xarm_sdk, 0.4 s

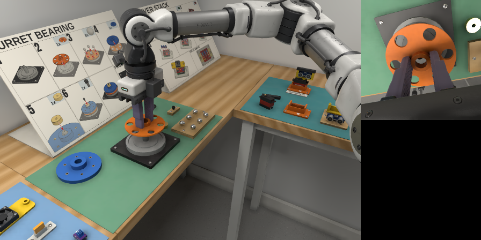R 720 0 82, 1 0 -100, 5 -100 0, 27. Base. Camera 311 434 453, 48 -69 -53, -82 -57 0
arm.set_servo_cartesian([720.2, -0.4, 81.5, 179.8, -0.4, 2.8])
arm.set_gripper_position(208)
base.move(0.0, 0.0, 0.0)

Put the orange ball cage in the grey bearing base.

arm.set_servo_cartesian([720.0, 1.4, 73.7, 179.8, -0.4, 2.8])
arm.set_gripper_position(2)
base.move(0.0, 0.1, 0.0)
